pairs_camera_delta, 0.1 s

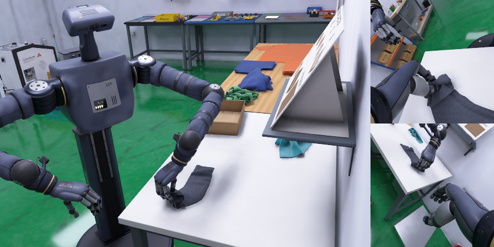R -311 274 1048, 25 87 43, 96 -28 1, 52, tips 15 13 125, 21 80 125, 4 80 125, -13 81 122, -27 83 109. L -62 254 1208, 12 89 43, 93 -25 26, 4, tips 15 -33 126, 21 -52 126, 4 -53 127, -13 -47 122, -27 -49 109. Base. Camera 1575, -8 -90 -42

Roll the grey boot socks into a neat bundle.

R: position x=+0 y=+0 z=+0 grip=-1 thumb thumb_x=+0 thumb_y=+0 thumb_z=+0 index index_x=+0 index_y=+0 index_z=+0 middle middle_x=+0 middle_y=+0 middle_z=+0 ring ring_x=+0 ring_y=+0 ring_z=+0 little little_x=+0 little_y=+0 little_z=+0 | L: position x=+5 y=-5 z=-1 rotation rx=-2.4 ry=-3.6 rz=+4.6 grip=-4 thumb thumb_x=+1 thumb_y=-18 thumb_z=-5 index index_x=-1 index_y=+10 index_z=-3 middle middle_x=+0 middle_y=+6 middle_z=-3 ring ring_x=+0 ring_y=+0 ring_z=+0 little little_x=+0 little_y=-1 little_z=+0 | base forward=+0 left=+0 turn_left=+0.0
